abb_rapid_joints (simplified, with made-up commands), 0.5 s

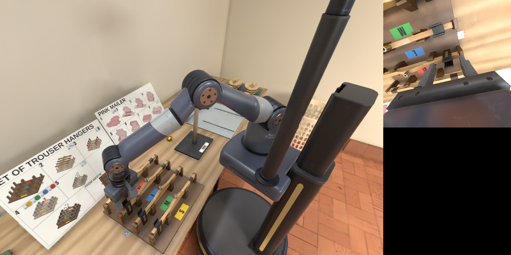R joints -70 68 50 -1 61 55, 274 577 113, 2 1 -100, -27 96 1, 60. Torso joints 544. Base. Camera -173 708 776, 55 -58 -60, -71 -71 4
MoveAbsJ [-69.9,68.3,49.7,-0.9,61.0,54.7], v10, fine, tool0;
g_MoveTo 59.9;
Set_torso [543.8];
Set_base [0.0,0.0,0.0];

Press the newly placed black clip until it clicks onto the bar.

MoveAbsJ [-66.8,62.4,59.6,-0.9,58.9,51.7], v150, fine, tool0;
g_MoveTo 101.7;
